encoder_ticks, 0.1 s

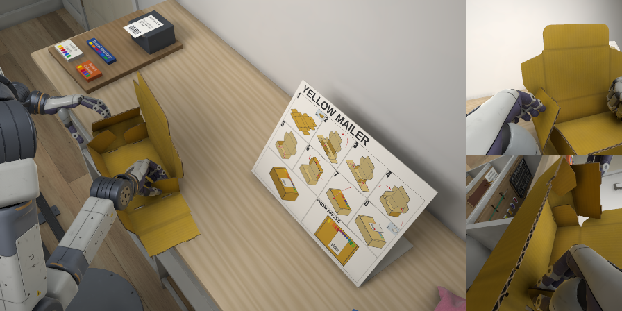R joints -22 22 -32 115 0 -34 -42, 354 -83 885, 57 -18 -80, 32 95 2, 0, tips 14 34 123, 21 47 125, 5 45 125, -11 44 121, -27 48 109. L joints -32 53 -31 112 40 19 20, 304 162 943, 28 -67 -68, -87 11 -47, 86, tips 15 4 125, 21 -97 125, 4 -97 125, -13 -97 122, -28 -96 107. Torso joints 899. Base. Camera 72 -798 1907, 38 51 -77, 80 -60 0
1802,2300,1679,3357,2043,1659,1568,0,14,34,123,21,47,125,5,45,125,-11,44,121,-27,48,109,1688,2650,1699,3324,2498,2259,2278,86,15,4,125,21,-97,125,4,-97,125,-13,-97,122,-28,-96,107,899,0,0,2048

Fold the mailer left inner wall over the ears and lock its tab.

1805,2300,1678,3352,2046,1659,1569,0,18,71,105,17,24,112,6,32,116,-11,42,120,-27,48,109,1628,2502,1751,3322,2435,2262,2114,85,15,4,125,21,-97,125,4,-97,125,-13,-97,122,-28,-98,106,899,0,0,2048
